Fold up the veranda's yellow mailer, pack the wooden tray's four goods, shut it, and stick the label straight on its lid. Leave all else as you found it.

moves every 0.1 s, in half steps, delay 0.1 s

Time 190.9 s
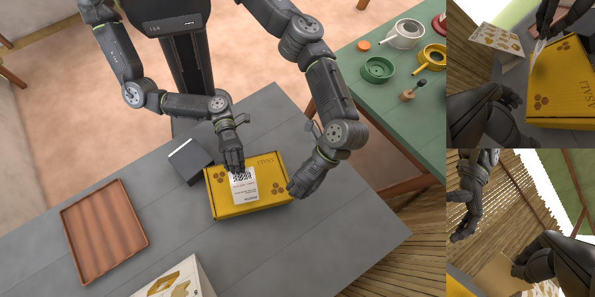C567 R504654298519553417512415448000t513533605i518543606m503543605r490541602l477540592e420658371 L544662291504600505568493573062t513497605i517424605m504423605r490424602l477422591e546616376

R491562530e478496488 L432514487496514504500t500497500i500505500m500505500r500504500l500506500
R491562534e482498492 L434514487496514504500t500497500i500505500m500505500r500505500
R491562532e488506502 L434514489496514504500t500494500m500507500r500505500l500505500
R493556526 L436514489496514504500t500492500i500505500r500505500l500504500
R496544520m500497498 L438514489496514504500t500496500i500505500m500505500r500505500
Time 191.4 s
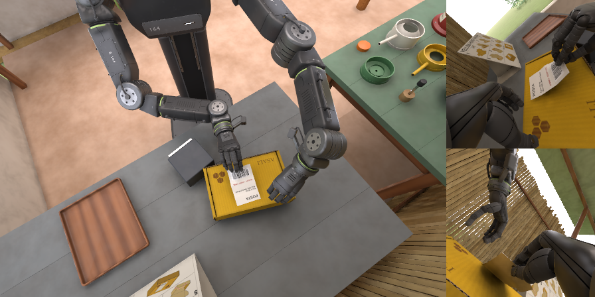C567 R502668303521553418513415449000t513534605i518543606m504543606r490541602l477540592e416658369 L530665288502600502575497566048t513491605i517431605m504430605r490431602l477431592e541618373

R496528512 L456508493t500496500i500505500m499505500
R498512506 L476504497t500495499m500502500
Lt501484497i500508499m500504499
Lt500497500i500502500m500501500
Lt500504500i500499500
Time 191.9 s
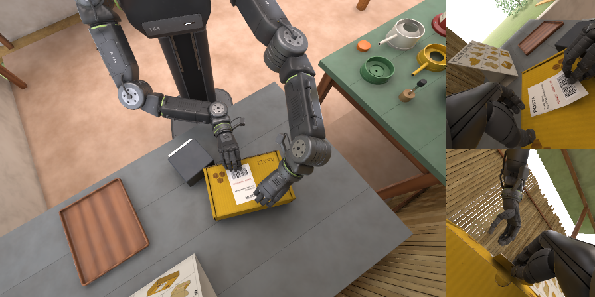C567 R502674306521553418513415449000t513533605i518543606m504543606r490541602l477540592e416660371 L522667286500600500579500561031t513481604i517438605m504436605r490436602l477434592e536619371

Lt499508501
R498500504500506500500
R500500506500510500500
R500500506500510500500
hold
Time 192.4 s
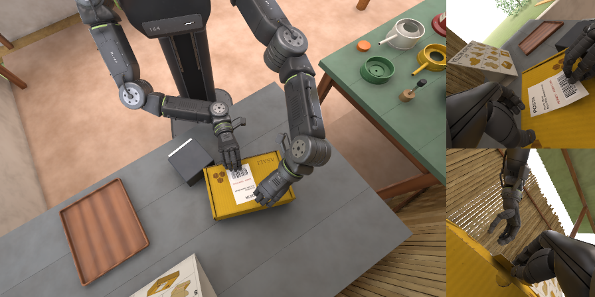C567 R502674306518553417512415448000t513533605i518543606m504543606r490541602l477540592e417660371 L522667286500600500579500561035t512484604i517437605m503437605r490436602l477434592e536619371

R498498504
hold
hold
R500500506500504500500
R502500508500508500500
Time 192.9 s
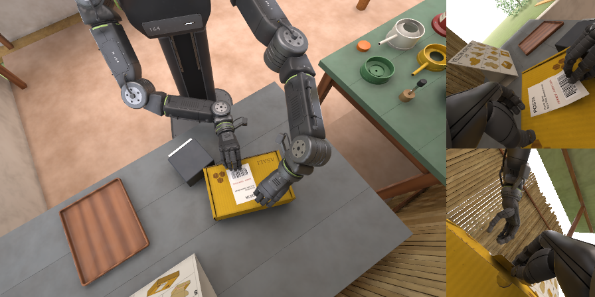C567 R502674306516553417511415448000t513533605i518543606m503543606r490541602l477540592e418660372 L522667286500600500579500561035t512485604i517437605m503437605r490436602l477434592e536619371

R502498508500508500500
hold
hold
Rt501507498m500498499
hold
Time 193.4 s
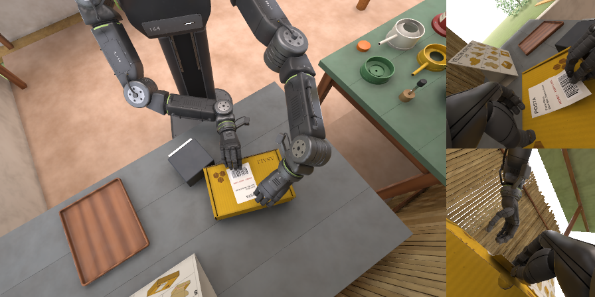C567 R502674306513553416509415448000t512533605i518543606m503543606r490541602l477540592e421660373 L522667286500600500579500561035t512485604i517437605m503437605r490436602l477434592e536619371

L492502502
R498500502500494500500 L462514501500502500500e492502498
R496500502500490500500 L432526501500504500500
R496500502500486500500 L424534500
R496500500500484500500 L436536501
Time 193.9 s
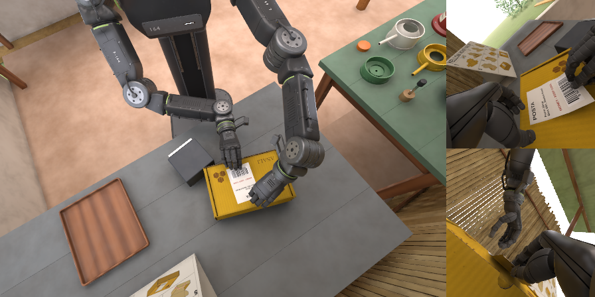C567 R502674306515553417510415448000t512533605i518543606m503544606r490541602l477540592e419660372 L517669285500600500580500561035t512485604i517437605m503437605r490436602l477434592e535620371

L460534501498502500500
L482528502
R498498502 L494518502
R498496500t501505498
Rt500502500i500499500m500499500
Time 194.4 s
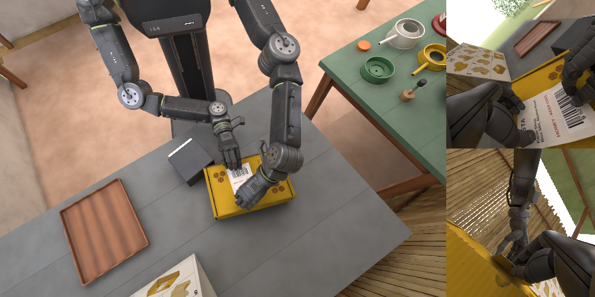C567 R502674306521553418514415449000t513533605i518543606m503543606r490541602l477540592e416660371 L508675285500600499580500560035t512485604i517437605m503437605r490436602l477434592e532623370

Rt500499500i500501500m500501500r500501500l500501500
Rt500499500i500502500m500502500r500502500l500502500 L500508504502500500500
Rt500498500i500505501m500503500r500503500l500503500
Rt500498500i500505501m500503500r500503500l500503500 Li501499501m500499501
Rt500495499i500511501m500505500r500507500l500507500
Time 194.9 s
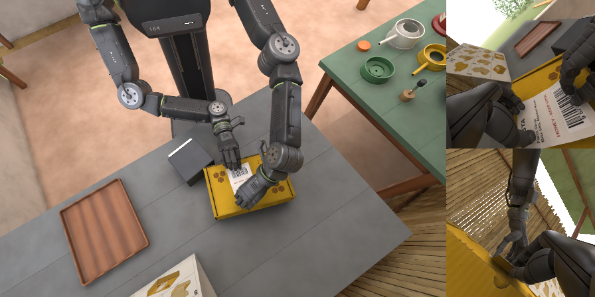C567 R502673306521553418514415449000t513531605i518543606m503545606r490543602l477542592e416660371 L508675285500600499580501560035t512485604i517437605m503437605r490436602l477434592e532623370

Rt500491499i500512501m500507500r500508500l499513500 Lm500498501
R500500502i500509500r500508500 Li501498500
Rt499493499i500508500l500506500 Lm500498501
Ri500502498l500502500
hold
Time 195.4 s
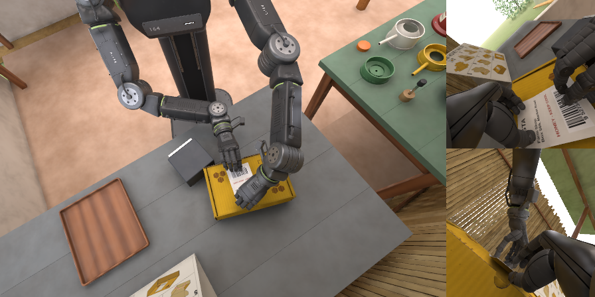C567 R502673306521553418514415449016t513524604i518553607m503553606r490553602l477555592e416660371 L508675285499600499580501560035t512485604i518437605m503437605r490436602l477434592e532624370

R498500504
R496498512 Lm500498501
R493494524i500501500m500501500r500501500l500501500 Lt501500500
R489490548e480524520 L496508518500504498500
R479482560t500496501i500503500m500503500r500503500l500503500e469536531 L489508532500508498500i500498501m500497502
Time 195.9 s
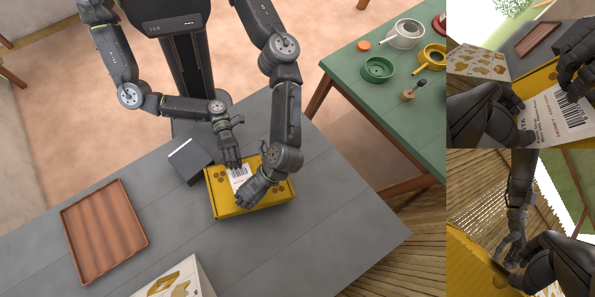C567 R501673308521553418514415449019t512522603i518554606m503553606r490554602l477555592e415661371 L508675285499600499580501560035t512485604i518437605m503437605r490436602l477434592e532624370

R449472527500496500500t500500501e440528517 L487508546502510500500
R420464480502492500500t500499501i500504500m500504500r500504500l500504500e412504492 L485510552502510500500
R403464436504490500500l500503500e397482472 L485510552502510500500i499501500
R400468418504488500500m500503500e399468464 L485512552502510500500i500502499m501500500
R408474408506488502500t500497500i500504500m500504500r500504500l500504500 L487510552504510500500i500502499
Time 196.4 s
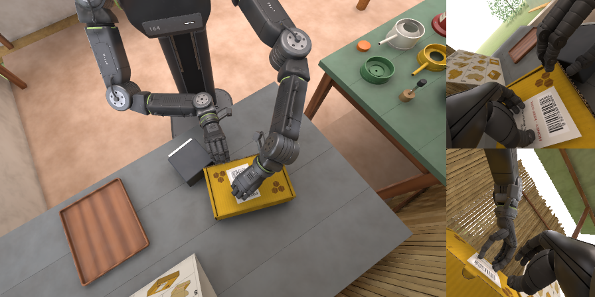C567 R490667310524555420516416448026t512520605i518558606m503558606r490558602l477560592e401664372 L506675293500600498584501555037t513484604i517435606m503435606r490436602l477434592e542625376

R416480402508490502500t500499500i500501500m500502500r500502500l500502500 L487510552504510498500i500502499
R426484396508490502500t501494500i500506500m500506500r500506500l500506500 L485508550504510498500m501500501
R434488391510490502500t501499500i500501500m500501500r500501500l500501500 L487508548502510500500m501500501
R447490385510492504500t500494500i500506500m500506500r500506500l500506500 L491508536i500499500m501500501
R456492387512492504500t500493500i500507500m500507500r500507500l500507500
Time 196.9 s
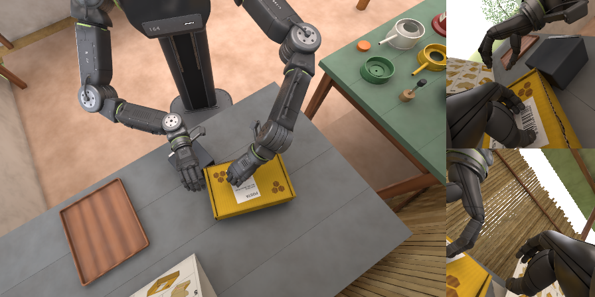C567 R473663288529560425522420445035t513516605i518563606m503563606r490563602l477565592e385655365 L503676303500600499587501549035t513485604i517437605m503436605r490436602l477434592e550626382

R474494419
hold
R496500490
Lm500499501
hold
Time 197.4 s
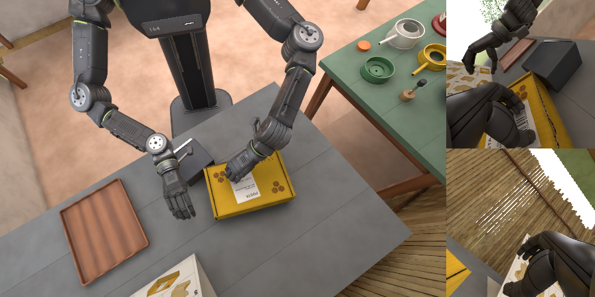C567 R467662273531564430526423441048t513509605i518570606m503570606r490570602l477572592e385648360 L502676305499600499588501548035t513485604i517437605m504437605r490436602l477434592e551627383

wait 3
R502502500
hold
hold
Lt500500501
hold
hold
R490492510500498500500t500497500i500503500m500503500r500503500l500501500 L502472502t500504500i500497500m500495501r500498500l500497500e504478496
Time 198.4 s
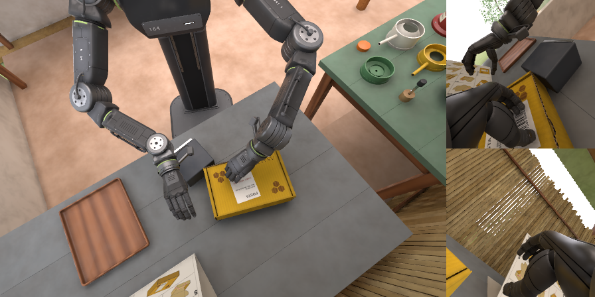C567 R467662273531564430526423441049t513509605i518570606m503570606r490570602l477572592e386648360 L502676305499600499588501548035t512484605i517437605m503437605r490436602l477434592e551627383

R480482516t500498500i500502500m500502500r500502500l500502500 L504440502i500498500m500496501l500498500
R470476521500496500500t500494500i500506500m500506500r500506500l500503499 L514420504500498500500t500507500i500495501m500493500r500495500l500495500
R467474523t500497500i500503500m500503500r500503500l500503499 L530426509500496500500t500502499i500499500m500499499r500498500l500499500
R467474523500496500500t500493500i500507500m500507500r500507500l500506498 L556440509500494502500t500506500i500494500m500495499r500494500l500494500
R468474521500496500500t500496500i500503500m500503500r500504500l499506498 L578450510500490502500t500502500i500497500m500499500r500498500l500498500
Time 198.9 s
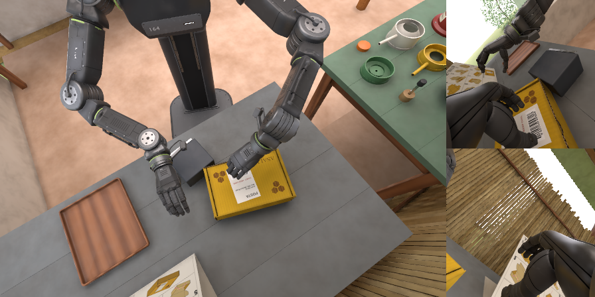C567 R462658276532564430527423442059t513504605i518575606m503575606r490575602l477574592e379646361 L505663306500600499587501549045t512490605i517433605m503431606r490432602l477430592e554621383

R468474521500496500500t500492499i500507499m500507499r500507500l500506498 L598456512498488502500t500506500i500493500m500494500r500493500l500495499
R468474521500496500500t500496499i500504499m500504499r500504500l500504498 L610464514498486504500t500502500i500497500m500498500r500497500l500498500
R467474523500496500500t500493500i500507500m500507500r500507500l500506497 L616472517498486504500t500506500i500494500m500494500r500494500l500497499e539486543
R467474523500496500500t500498500i500502500m500502500r500502500l499504498 L620480517498486504500t500503500i500498500m500498500r500498500e535486541
R468474521500496500500t500494499i500505499m500506500r500506500l499506497 L620484515498486502500t500505500i500495500m500495500r500495500l500496498
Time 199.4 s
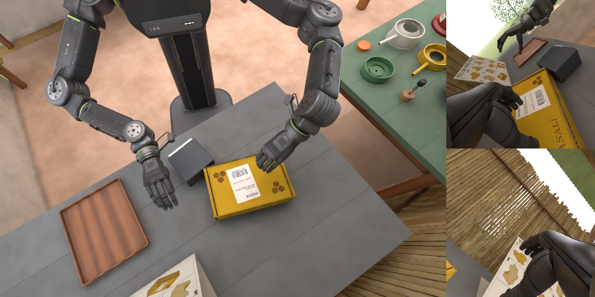C567 R456652281534564431528423443077t512494604i518585605m503584605r490585602l477582589e370642362 L527655308497600498582504557059t512496605i517424605m503425606r490424602l477425592e562618392

R470476521500496500500i500504499m500505500r500505500l499505497 L620488517498486502500
R480482516500496500500 L620494517498484502500t500508500i500492500m500492500r500492500l499490496
L614496516498486504500t501511499i500489499m500489500r500489500l499488495
L580498512498490502500
hold
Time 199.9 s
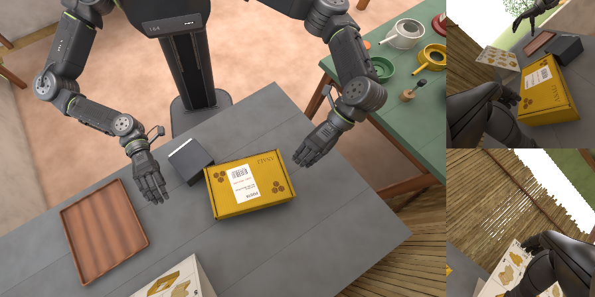C567 R451648284536564432530423443081t512490603i518589604m503589605r490590602l477585587e363639364 L553653311494600496575507565081t513507604i518413605m503414606r490413603l477416588e567616399

hold
L500500502
R498500502 Lt500501500
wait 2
R498500502
R496498502
hold
